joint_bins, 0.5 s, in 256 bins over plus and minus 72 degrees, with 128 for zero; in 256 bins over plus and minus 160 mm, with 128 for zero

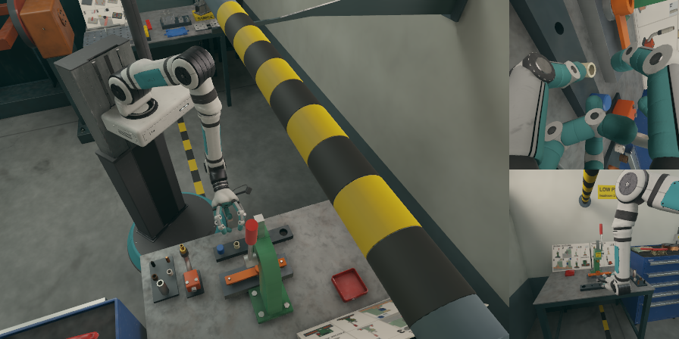R joints -2 59 124 40 -65 74, 572 -130 73, 68 -56 -47, -49 -83 27, 49, tips 0 -27 147, 37 -12 147, 35 48 147, -7 10 142, 20 7 93. Torso joints 782. Base. Camera 997 -601 1065, -38 56 -73, 84 53 -3

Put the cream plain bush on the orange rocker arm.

132 132 122 125 130 126 94 128 128 128 129 128 128 128 128 128 124 134 130 128 128 128 128 128 128 128
